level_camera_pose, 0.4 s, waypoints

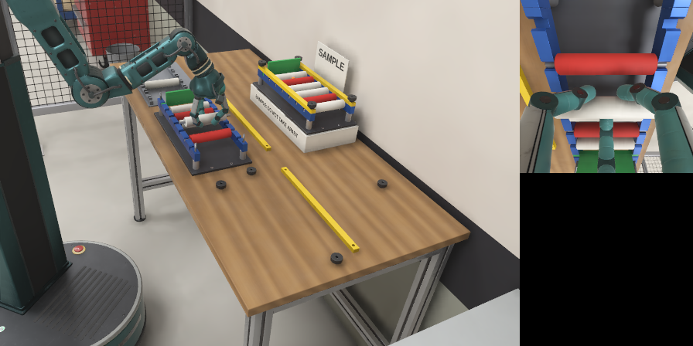R -112 668 1214, -4 100 8, -100 -5 6, 33, tips 0 -24 152, 21 12 153, -23 13 154. Base. Camera 756, 4 57 82, 100 -7 0
R472667553496600508400495506033t500500500i500500500m500500500 B500500500

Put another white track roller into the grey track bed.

R472671553499600510400498510019t500506498i492495496m514492494
